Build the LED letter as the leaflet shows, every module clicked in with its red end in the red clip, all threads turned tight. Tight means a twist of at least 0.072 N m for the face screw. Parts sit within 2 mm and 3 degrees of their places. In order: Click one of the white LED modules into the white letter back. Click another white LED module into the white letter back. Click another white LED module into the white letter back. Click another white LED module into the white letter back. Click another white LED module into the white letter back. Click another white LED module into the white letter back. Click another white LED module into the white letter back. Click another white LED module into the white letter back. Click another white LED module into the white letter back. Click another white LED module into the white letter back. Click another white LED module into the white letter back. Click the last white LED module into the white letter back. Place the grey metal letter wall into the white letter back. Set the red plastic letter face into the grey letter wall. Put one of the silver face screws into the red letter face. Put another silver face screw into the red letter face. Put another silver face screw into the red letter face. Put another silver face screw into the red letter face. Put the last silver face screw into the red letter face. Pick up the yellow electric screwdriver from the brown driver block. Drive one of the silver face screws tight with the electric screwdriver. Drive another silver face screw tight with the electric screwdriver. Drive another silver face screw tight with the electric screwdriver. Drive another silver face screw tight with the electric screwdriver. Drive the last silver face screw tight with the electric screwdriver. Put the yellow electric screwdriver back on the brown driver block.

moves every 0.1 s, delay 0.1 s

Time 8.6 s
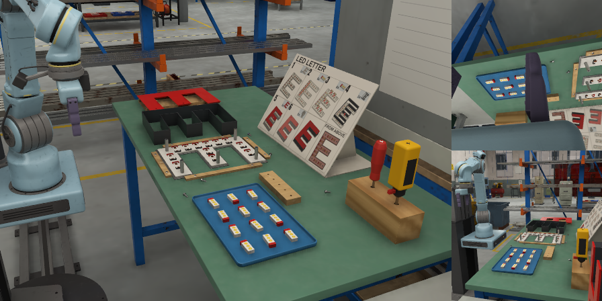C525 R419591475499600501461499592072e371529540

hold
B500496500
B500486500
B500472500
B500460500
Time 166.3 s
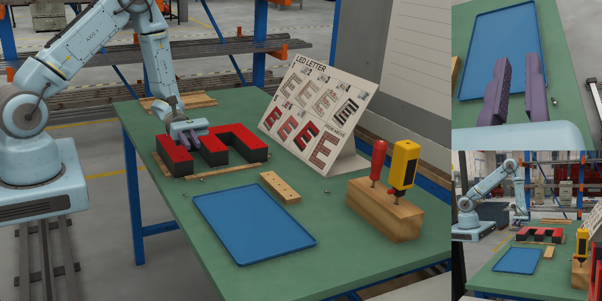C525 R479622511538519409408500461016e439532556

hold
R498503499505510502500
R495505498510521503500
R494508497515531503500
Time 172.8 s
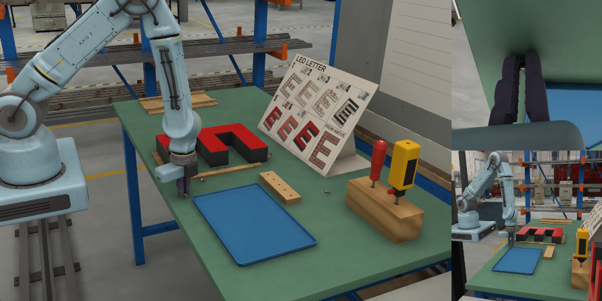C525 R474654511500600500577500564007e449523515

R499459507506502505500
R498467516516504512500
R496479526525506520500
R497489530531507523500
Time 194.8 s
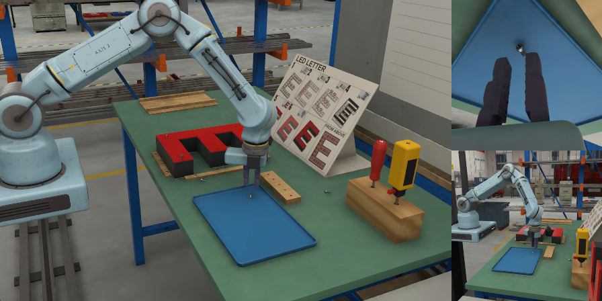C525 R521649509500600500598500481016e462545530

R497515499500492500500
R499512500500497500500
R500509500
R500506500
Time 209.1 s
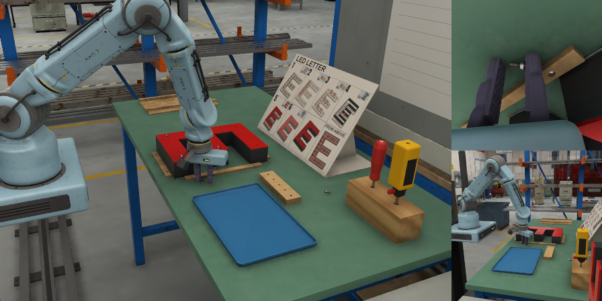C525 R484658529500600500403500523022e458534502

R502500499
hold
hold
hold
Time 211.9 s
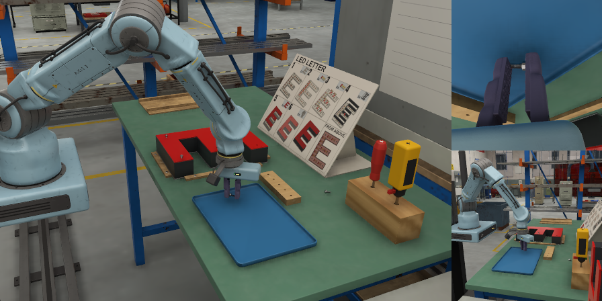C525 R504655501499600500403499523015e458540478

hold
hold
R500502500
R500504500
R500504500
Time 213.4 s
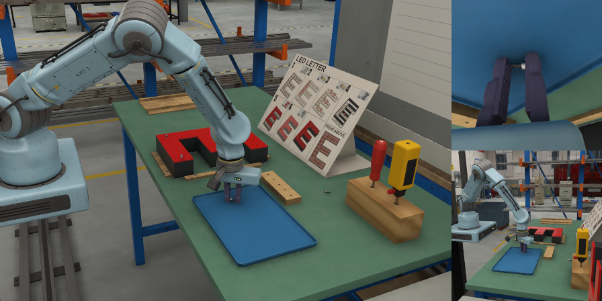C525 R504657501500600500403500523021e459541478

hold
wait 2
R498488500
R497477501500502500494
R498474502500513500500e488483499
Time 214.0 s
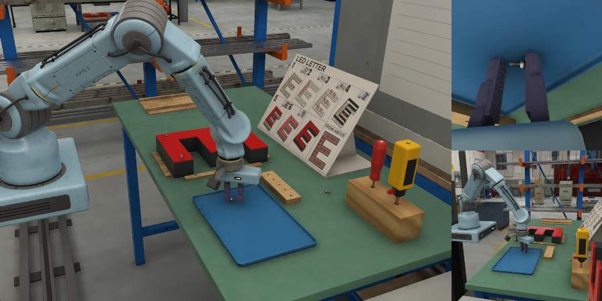C525 R504653501500600500403500523021e457538478

R500479502501526500500e490485504
R501488502501534500500e495489510
R500494503500539500500e499493514
R501498503500541500500
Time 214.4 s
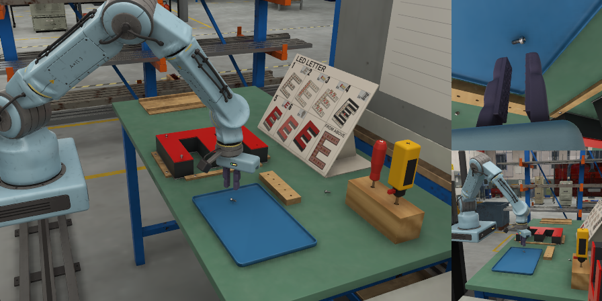C525 R504646502500600501420500560015e454533481

R501500503500541500500
R501501503500541501500
R501501503501540501500
R500502503501539500500
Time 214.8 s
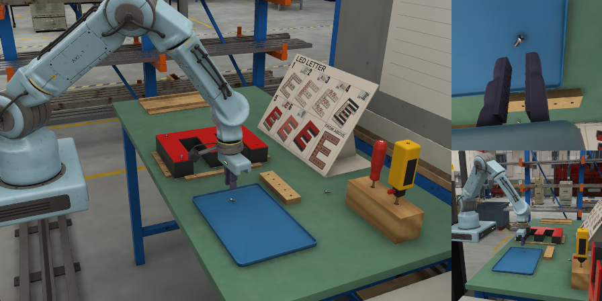C525 R504646503500600500469500595015e455531488

R500504503500536500500
R501508503500528500500
R501510501500520500500
R500507500500511500500
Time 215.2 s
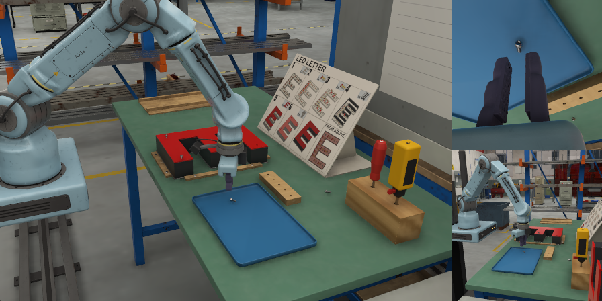C525 R504648504500600501517499599015e456532494

hold
hold
hold
R502505498500506500500
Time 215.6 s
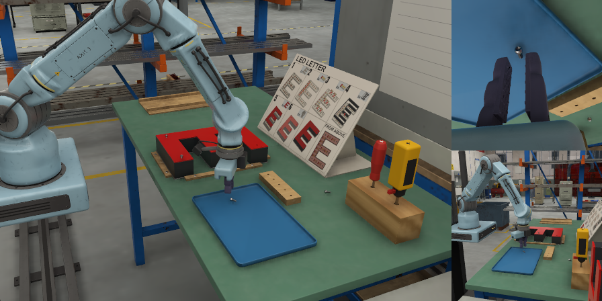C525 R504649504500600500523500597015e456532495

R503510497500511500500
R502513498500508501500
R501512499500504500500
R501509500
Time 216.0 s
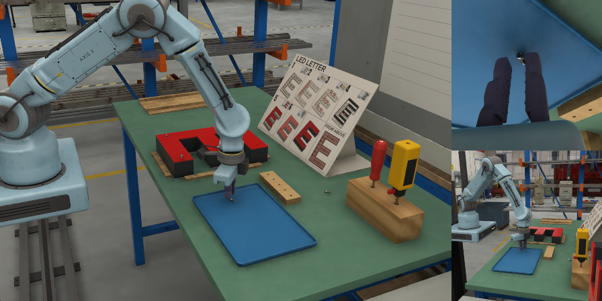C525 R505654503500600500534500594015e459535495

R500506500500500500500
R500505500
R500504500
R500504500
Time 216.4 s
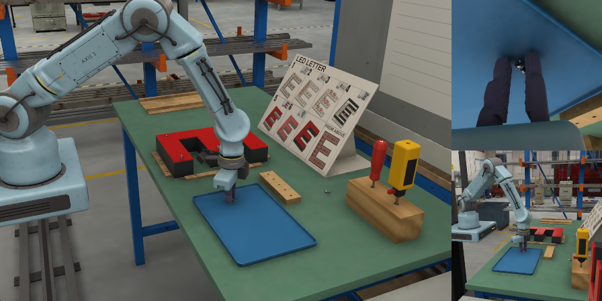C525 R505657503500600500534500594015e460537496

R500503500
R500502500
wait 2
R500501499
R500499498
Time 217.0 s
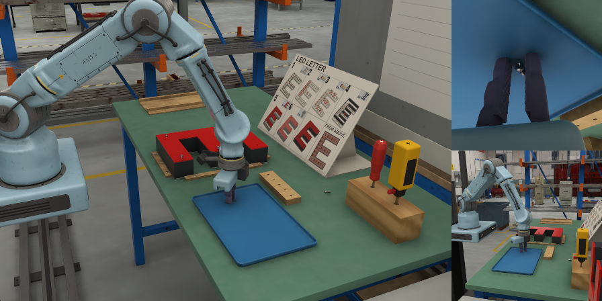C525 R505657503500600500534500594015e461537496

R500499498
R500499498
hold
R500500500500500500492
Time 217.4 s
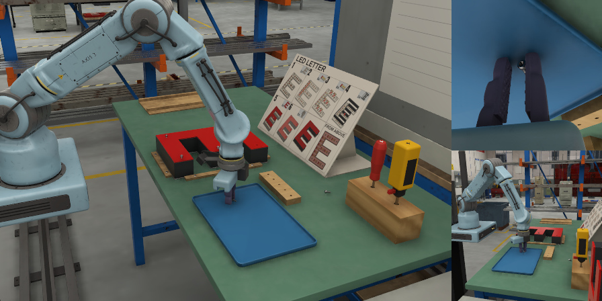C525 R505657503500600500534500594015e460537495

hold
hold
R500500500500500500497
hold
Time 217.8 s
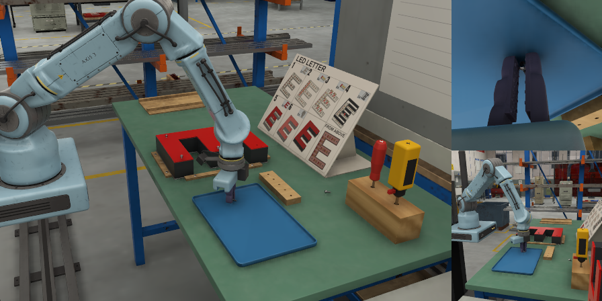C525 R505657503500600500534500594008e460537495

hold
hold
hold
R500486500
R499471501500499500500
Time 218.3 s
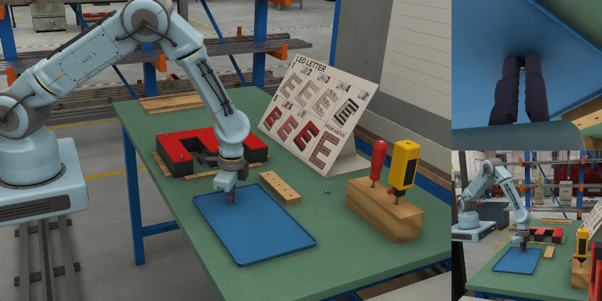C525 R505655503500600500534500594007e459536495

R498459506501495502500
R499457514501490506500e484481496
R499470530502478512500
R497486544502466518500
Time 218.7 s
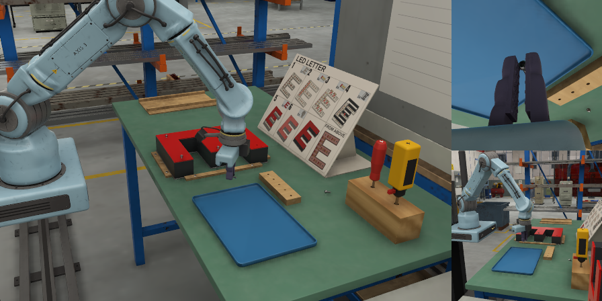C525 R504638512487599501511500599007e454529495

R497497551500461521500
R496498552497460522500
R497499550493461520500
R498499550491460519500
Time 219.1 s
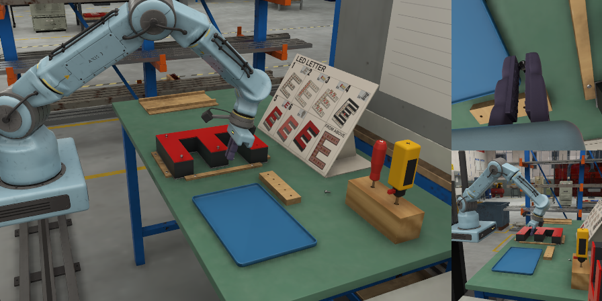C525 R503637531464592484460500592007e463540511

R499499549488460518500
R500499547485460516500
R501499548483460513500
R503499549481460510500
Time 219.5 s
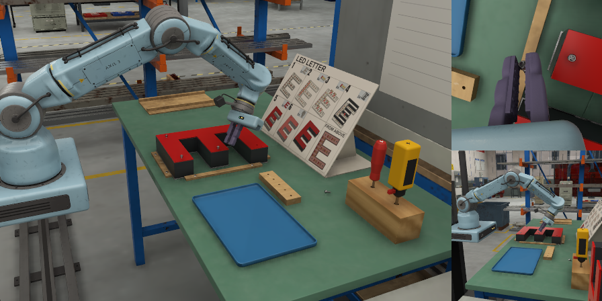C525 R504636552465575444415500553007e464555541

R504498548479460507500
R505497549478459505500
R507497551478460501500
R508497552478460498500
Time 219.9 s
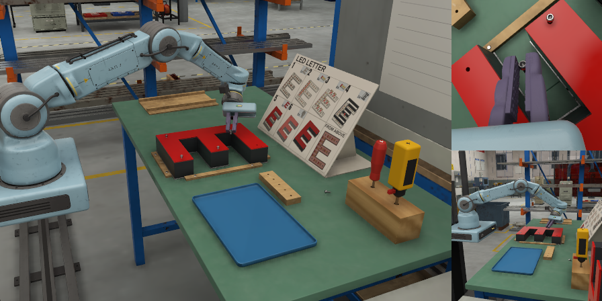C525 R506634573503551414400500497007e451568569

R508497553479459494500
R507498551481461492500e469512532
R506504540485470493500
R505511527491480495500
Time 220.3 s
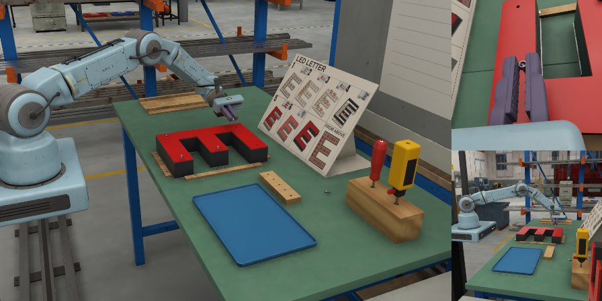C525 R509634594552525418416500446007e438575584

R503509512496490497500
R501503504
hold
hold
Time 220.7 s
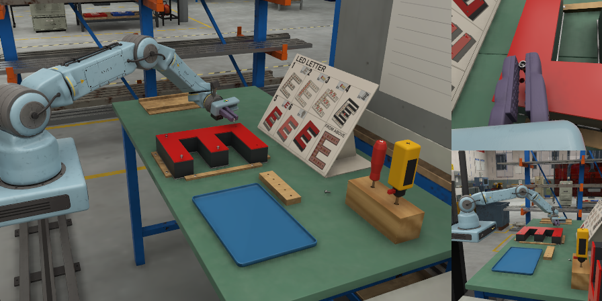C525 R509636597560521423421500439007e436577586

hold
hold
R504504502501500498500
R507508504501500496500
R505509503
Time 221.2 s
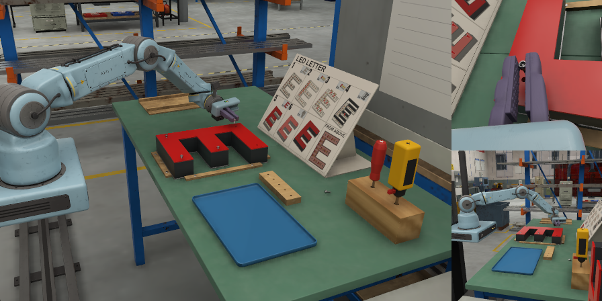C525 R511638598560520423421503439007e437580586

R501506501
R500503500
R501503500
R500503500
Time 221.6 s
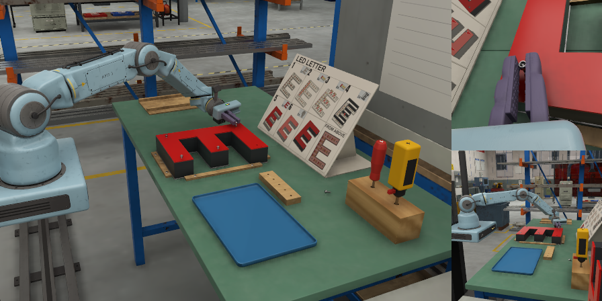C525 R511640598561519423421503439007e437583587

R500503500
hold
hold
hold
